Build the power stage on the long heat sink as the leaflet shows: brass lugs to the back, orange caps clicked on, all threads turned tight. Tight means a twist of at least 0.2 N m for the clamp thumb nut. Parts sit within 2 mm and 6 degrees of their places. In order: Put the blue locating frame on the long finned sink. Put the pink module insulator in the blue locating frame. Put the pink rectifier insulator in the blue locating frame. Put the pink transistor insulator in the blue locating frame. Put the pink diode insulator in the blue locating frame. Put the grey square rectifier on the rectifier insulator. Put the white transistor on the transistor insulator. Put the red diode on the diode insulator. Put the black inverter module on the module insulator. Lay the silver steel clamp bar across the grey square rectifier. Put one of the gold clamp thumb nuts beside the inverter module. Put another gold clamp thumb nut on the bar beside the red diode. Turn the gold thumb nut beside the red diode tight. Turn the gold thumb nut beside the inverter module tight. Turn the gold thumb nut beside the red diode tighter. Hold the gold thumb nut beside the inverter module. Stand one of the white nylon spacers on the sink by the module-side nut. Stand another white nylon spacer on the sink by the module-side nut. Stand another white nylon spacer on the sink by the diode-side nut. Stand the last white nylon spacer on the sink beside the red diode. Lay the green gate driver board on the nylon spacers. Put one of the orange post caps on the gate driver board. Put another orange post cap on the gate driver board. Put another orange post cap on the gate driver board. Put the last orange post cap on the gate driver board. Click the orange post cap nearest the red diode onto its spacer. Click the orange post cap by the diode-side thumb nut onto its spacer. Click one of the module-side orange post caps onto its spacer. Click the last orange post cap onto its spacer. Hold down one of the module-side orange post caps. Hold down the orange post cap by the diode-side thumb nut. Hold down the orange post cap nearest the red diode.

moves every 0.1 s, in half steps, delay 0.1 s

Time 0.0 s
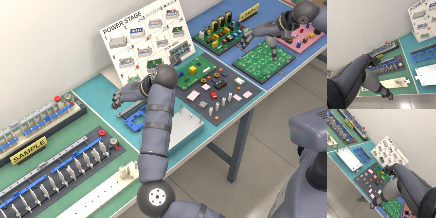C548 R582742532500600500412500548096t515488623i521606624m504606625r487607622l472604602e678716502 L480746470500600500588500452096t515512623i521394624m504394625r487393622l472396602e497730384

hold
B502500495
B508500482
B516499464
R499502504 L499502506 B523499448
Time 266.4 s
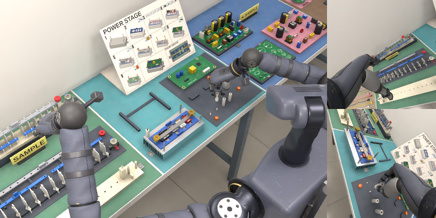C548 R553806543500600500401500512000t514535624i516556626m506544566r490540558l479540553e655778531 L427746439500600500578500437096t515512623i521394624m504394625r487393622l472396602e462745362

R435460427
R427480421
R427492419m500501499r499502499l500501499
R427498419
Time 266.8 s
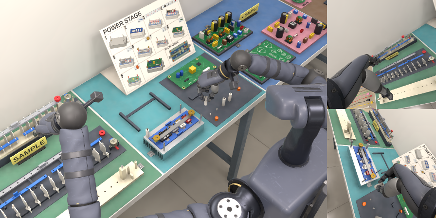C548 R539798527500600500401500511000t515536624i516556626m506544563r490541557l478541551e639779535 L427746439500600500578500437096t515512623i521394624m504394625r487393622l472396602e462745362

R427500419
R426500417500498500500
R426500417
R427500419
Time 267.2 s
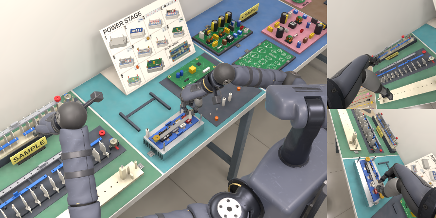C548 R523798510500600500401500511000t515536624i516556626m506545563r490543556l478542551e619782535 L427746439500600500578500437096t515512623i521394624m504394625r487393622l472396602e462745362

R430500422
R433498426e413496474
R441500434e424492473
R450500444
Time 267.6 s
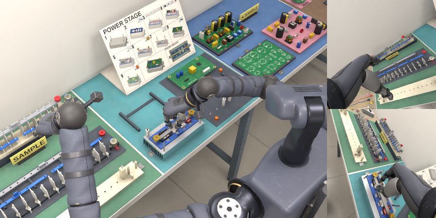C548 R507798492501600500401501511000t515536624i516556626m506545563r490543556l478542551e594782528 L427746439500600500578500437096t515512623i521394624m504394625r487393622l472396602e462745362

R463506459
R477510475
R490512486
R497506495
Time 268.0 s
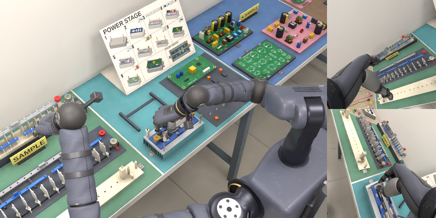C548 R501800486500600500401500511000t515536624i516556626m506545563r490543556l478542551e588782525 L427746439500600500578500437096t515512623i521394624m504394625r487393622l472396602e462745362

hold
hold
hold
R503504497504500507500
R507508494509500512500
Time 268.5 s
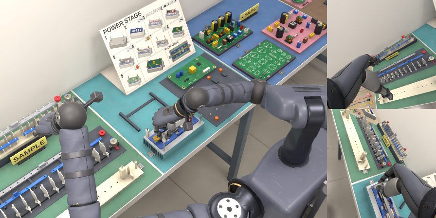C548 R501800486500600500401500511000t515536624i516556626m506545563r490543556l478542551e588783525 L427746439500600500578500437096t515512623i521394624m504394625r487393622l472396602e462745362

R507506494506500509500
R503502497
R500506500
R500508500
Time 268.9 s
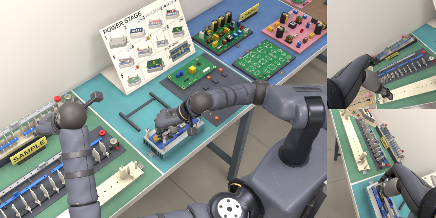C548 R502801485494600504401494511000t515536624i516556626m506545563r490543556l478542551e590785525 L427746439500600500578500437096t515512623i521394624m504394625r487393622l472396602e462745362

R500510500
R500510500
hold
hold
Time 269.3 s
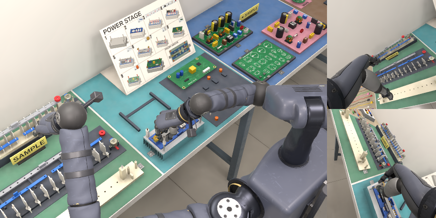C548 R502803485494600504401494511000t515536624i516556626m506545563r490543556l478542551e590785525 L427746439500600500578500437096t515512623i521394624m504394625r487393622l472396602e462745362

hold
R502510500
R502522500
R500532500
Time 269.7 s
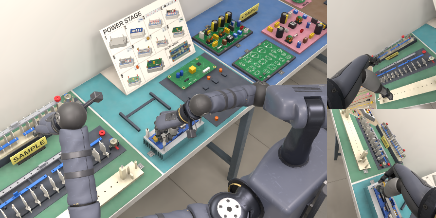C548 R502805485495600504401494511000t515536624i516556626m506545563r490543556l478542551e591787524 L427746439500600500578500437096t515512623i521394624m504394625r487393622l472396602e462745362

R500534502
R500534500
R500528500
R500520500t501508498i501491497
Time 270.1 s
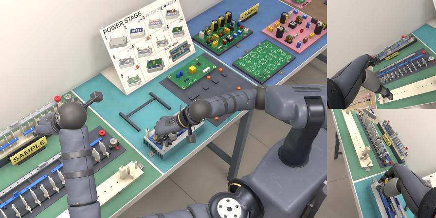C548 R502812485495600504401494511000t515536624i516556626m506545563r490543556l478542551e592790524 L427746439500600500578500437096t515512623i521394624m504394625r487393622l472396602e462745362

R502514500
R500508500
hold
Rt501506498i501493498l500500501
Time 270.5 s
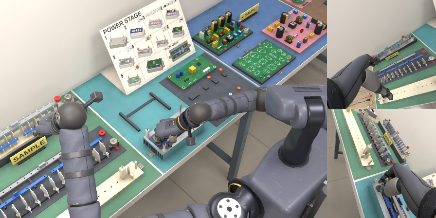C548 R502814485494600504401494511000t515535624i516556626m506545563r490543556l478542551e593791523 L427746439500600500578500437096t515512623i521394624m504394625r487393622l472396602e462745362

Rm500499501r500500501
Rt501505498i501495498
Rt500502499i500498499m500500501
Rt500499500i500501500m500501499r500500499l500500499
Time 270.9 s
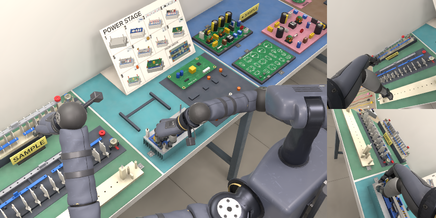C548 R502814485494600504401494511001t515534624i516556626m506544564r490542557l478542552e593791523 L427746439500600500578500437096t515512623i521394624m504394625r487393622l472396602e462745362

Rt500498500i500502500
Rt500497500i500503500
Rt500496500i499504500
Rt500494500i499509500m500498504r500499504l501500501
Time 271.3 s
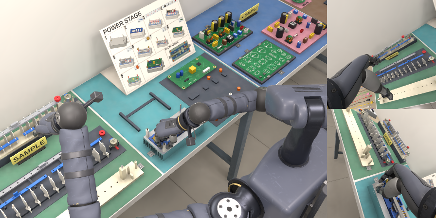C548 R502814485494600504401494511006t515531624i516559626m506545563r490542556l477542551e593791523 L427746439500600500578500437096t515512623i521394624m504394625r487393622l472396602e462745362

Rt500496500m500499504l501498505
Rm500500506r500499507l501499504
Ri500501499m500500503r500499505l501498505
R502498500m500498505r500499505l500500503
